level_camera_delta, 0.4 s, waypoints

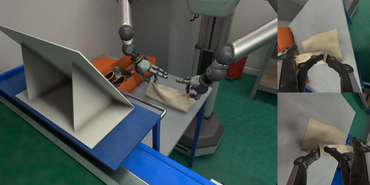R 53 613 893, 54 83 -11, 82 -55 -17, 0, tips 0 -10 144, 23 80 145, 0 7 145, -23 88 141. L 232 612 769, -27 83 49, 41 56 -72, 0, tips 0 10 144, 23 -78 145, 0 -6 145, -23 -86 142. Base. Camera 711, -3 61 79, 100 5 0

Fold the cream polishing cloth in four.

R514516521502499498500t500507497i500499500m500490496r500500499 L515517523502500499500t500494498i500500500m500509496r500498499 B500500500
